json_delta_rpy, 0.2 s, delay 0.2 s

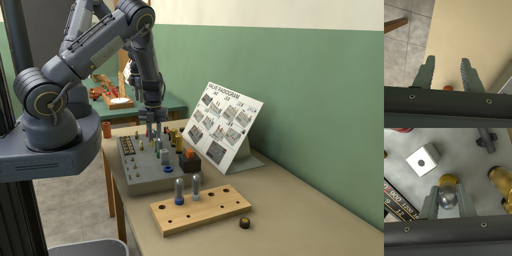R 383 74 93, 0 0 -100, 93 -37 0, 26. L 342 421 162, 0 0 -100, 39 -92 0, 39. Base. Camera 292 -1012 538, 21 91 -35, 97 -22 1

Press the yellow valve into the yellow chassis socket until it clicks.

{"right": {"grip": 0.35}}
